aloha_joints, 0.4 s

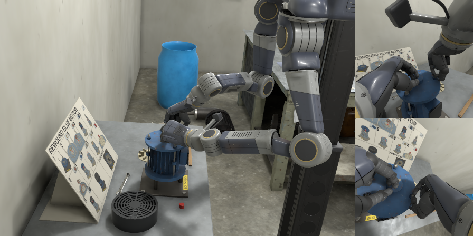R joints 19 2 -62 97 -33 -86 71, 395 -63 194, 0 0 -100, 88 -47 0, 0, tips 16 36 107, 18 56 109, 7 45 63, -10 43 56, -22 42 51. L joints 101 26 -136 89 124 -15 -75, 411 14 214, 20 -70 -69, -85 23 -48, 3, tips 15 -38 125, 23 -55 125, 6 -56 126, -10 -40 66, -21 -39 59. Torso joints 819. Base. Camera 406 1308 898, -1 -90 -43, -100 -2 5
[1.770, 0.455, -2.377, 1.553, 2.159, -0.255, -1.306, 0.03, 0.015, -0.038, 0.125, 0.023, -0.055, 0.125, 0.006, -0.056, 0.126, -0.010, -0.040, 0.066, -0.021, -0.039, 0.059, 0.327, 0.037, -1.088, 1.691, -0.580, -1.495, 1.238, 0.00, 0.016, 0.036, 0.107, 0.018, 0.056, 0.109, 0.007, 0.045, 0.063, -0.010, 0.043, 0.056, -0.022, 0.042, 0.051, 0.819, 0.000, 0.000, 0.000]

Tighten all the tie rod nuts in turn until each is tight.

[1.748, 0.447, -2.367, 1.515, 2.150, -0.251, -1.300, 0.01, 0.015, -0.038, 0.125, 0.023, -0.055, 0.125, 0.005, -0.046, 0.122, -0.010, -0.040, 0.066, -0.021, -0.039, 0.059, 0.325, 0.045, -1.087, 1.692, -0.570, -1.501, 1.236, 0.00, 0.017, 0.034, 0.107, 0.018, 0.057, 0.109, 0.007, 0.045, 0.063, -0.010, 0.043, 0.056, -0.021, 0.041, 0.052, 0.818, 0.000, 0.000, 0.000]
